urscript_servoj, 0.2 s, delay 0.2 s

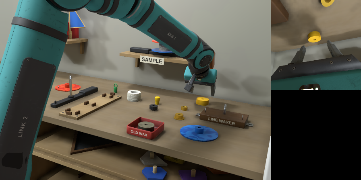R joints -1 16 99 29 29 -42, 920 62 59, 61 24 -75, -37 93 0, 73. Camera -42 -544 370, 67 69 -28, 72 -69 4
servoj([-0.0102, 0.2722, 1.7313, 0.5096, 0.5081, -0.7406])
rq_move(87)

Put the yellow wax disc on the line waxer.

servoj([-0.0163, 0.3182, 1.7247, 0.5399, 0.4715, -0.7721])
